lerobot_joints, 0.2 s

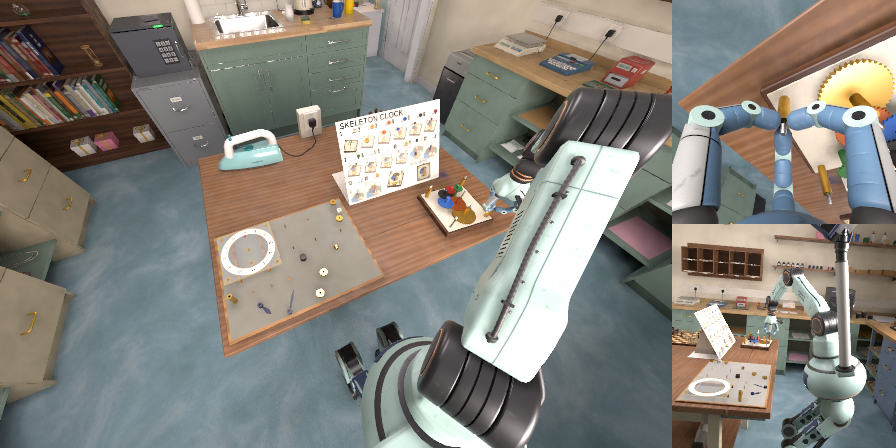R joints 60 44 80 10 52 -95, 268 -517 68, -1 -1 -100, 88 48 -1, 9, tips 0 -12 131, 10 6 131, -11 6 131. Torso joints 223. Base. Head -24 55. Camera 40 182 679, 52 -23 -82, -41 -91 0
{"j1.pos": 60.1, "j2.pos": 43.5, "j3.pos": 80.1, "j4.pos": 10.1, "j5.pos": 51.6, "j6.pos": -94.7, "grip.pos": 6, "thumb_x.pos": 0.0, "thumb_y.pos": -12.3, "thumb_z.pos": 130.7, "index_x.pos": 10.4, "index_y.pos": 6.1, "index_z.pos": 130.7, "middle_x.pos": -11.4, "middle_y.pos": 5.5, "middle_z.pos": 130.7, "t1.pos": 222.6, "forward.pos": 0.0, "left.pos": 0.0, "turn_left.pos": 0.0, "pan.pos": -24.1, "tilt.pos": 55.0}

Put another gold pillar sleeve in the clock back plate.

{"j1.pos": 60.2, "j2.pos": 44.1, "j3.pos": 80.0, "j4.pos": 10.4, "j5.pos": 51.5, "j6.pos": -95.2, "grip.pos": 0, "thumb_x.pos": 0.0, "thumb_y.pos": -10.3, "thumb_z.pos": 129.7, "index_x.pos": 6.9, "index_y.pos": 4.1, "index_z.pos": 129.2, "middle_x.pos": -7.9, "middle_y.pos": 4.1, "middle_z.pos": 129.1, "t1.pos": 222.2, "forward.pos": 0.1, "left.pos": -0.1, "turn_left.pos": 0.0, "pan.pos": -23.9, "tilt.pos": 54.9}
